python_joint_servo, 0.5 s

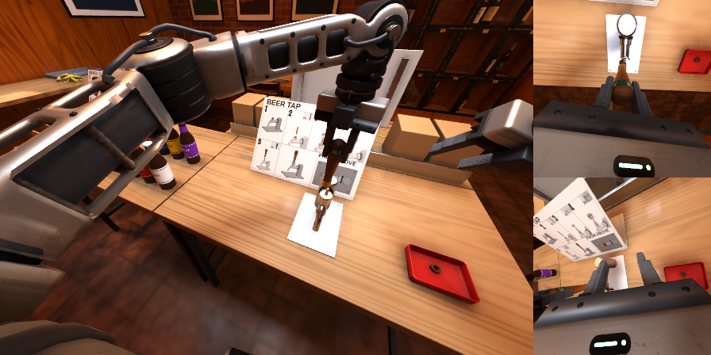R joints 81 70 -61 122 -105 75 65, 482 -255 298, 63 18 -75, -12 -94 -33, 50. L joints 102 1 -85 65 -81 99 46, 475 -45 274, 0 0 -100, -35 -94 0, 30. Torso joints 435. Base. Camera 121 20 495, 72 19 -67, 25 -97 0
right.servo_j([1.417, 1.219, -1.071, 2.122, -1.841, 1.310, 1.135])
right.gripper.move(0.050)
left.servo_j([1.782, 0.012, -1.488, 1.143, -1.414, 1.735, 0.799])
left.gripper.move(0.030)
torso.move(0.435)
base.move(0.000, 0.000, 0.000)

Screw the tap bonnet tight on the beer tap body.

right.servo_j([1.369, 1.372, -1.030, 2.138, -1.816, 1.136, 1.046])
left.servo_j([1.778, -0.011, -1.493, 1.131, -1.420, 1.725, 0.805])
left.gripper.move(0.000)
